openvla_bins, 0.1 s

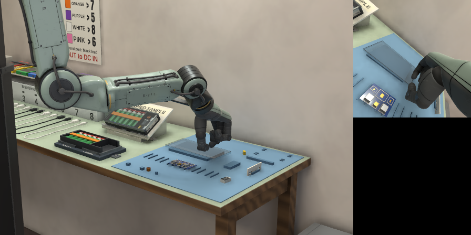R 97 94 1672, 1 96 30, 59 -24 77, 4, tips 22 40 128, 24 73 131, 8 52 88, -13 48 79. Camera 596, 0 -96 -28

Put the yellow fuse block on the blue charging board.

144 125 137 128 119 126 8 128 128 128 128 128 128 128 128 128 128 128 128
